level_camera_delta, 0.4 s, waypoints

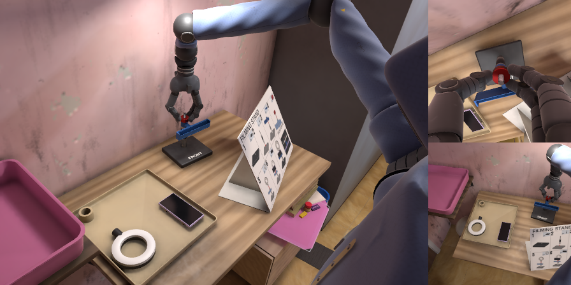R -64 681 1114, 0 100 0, 92 0 40, 23, tips 0 -23 177, 15 23 178, -15 22 178. Base. Camera 851, 4 58 81, 100 -8 0

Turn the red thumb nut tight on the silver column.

R501500501500595500485t500511496i500493497m500492497 B500500500
